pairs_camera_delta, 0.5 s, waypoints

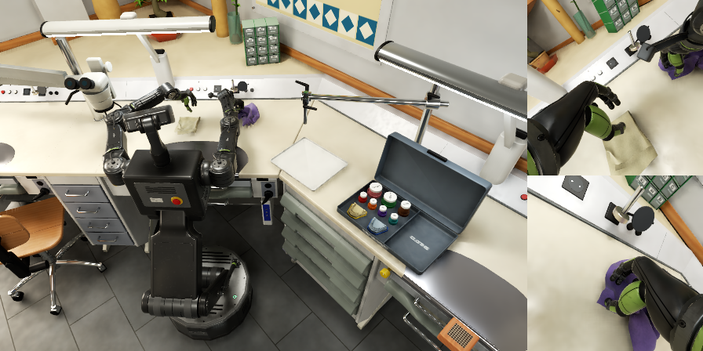R -166 -365 2081, 7 68 73, 39 -69 61, 35, tips 15 21 124, 23 72 125, 6 72 125, -10 40 65, -22 39 59. L -400 -383 1972, 22 63 74, -23 77 -59, 35, tips 15 -22 124, 24 -72 125, 6 -72 125, -10 -40 66, -22 -39 59. Base. Camera 1235, -6 -70 -71

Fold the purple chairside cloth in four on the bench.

R: position x=+0 y=+2 z=+2 rotation rx=-0.2 ry=+0.0 rz=+0.0 grip=-33 thumb thumb_x=+2 thumb_y=+25 thumb_z=-6 index index_x=-1 index_y=-12 index_z=-2 middle middle_x=+0 middle_y=-12 middle_z=-3 ring ring_x=+0 ring_y=+0 ring_z=-3 little little_x=+1 little_y=+0 little_z=-3 | L: position x=+0 y=+0 z=+0 grip=+1 thumb thumb_x=+0 thumb_y=+0 thumb_z=+0 index index_x=+0 index_y=+0 index_z=+0 middle middle_x=+0 middle_y=+0 middle_z=+0 ring ring_x=+0 ring_y=+0 ring_z=+0 little little_x=+1 little_y=+0 little_z=-1 | base forward=+0 left=+0 turn_left=+0.0
